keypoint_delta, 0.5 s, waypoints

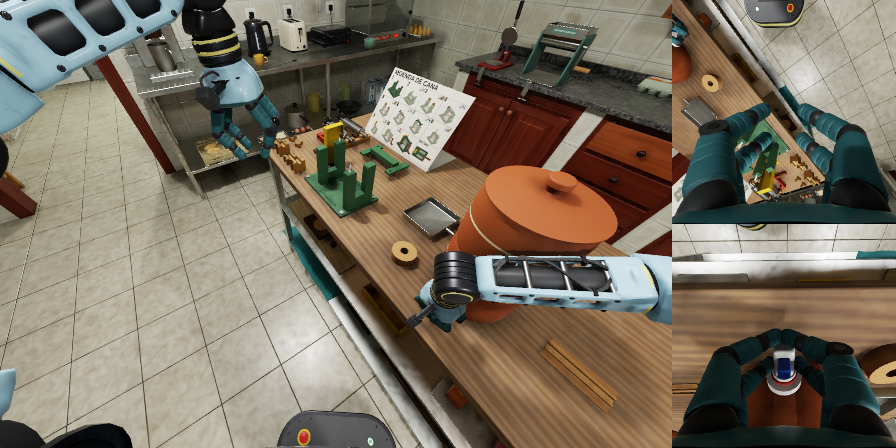R 237 565 229, 19 97 14, -55 -1 84, 0, tips 18 -8 127, 19 3 126, -19 16 131, -19 -16 131. L -147 234 399, 10 100 -1, -99 10 5, 27, tips 19 21 131, 19 -21 131, -19 -21 131, -19 22 131. Base. Camera 609, 0 74 67, 100 0 0

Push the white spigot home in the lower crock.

R498501503505500495505501495t500499500i500501500m500487494r500513494 L500500500495500500504499499t500501501i500499500m500499500r500501500 B500500500
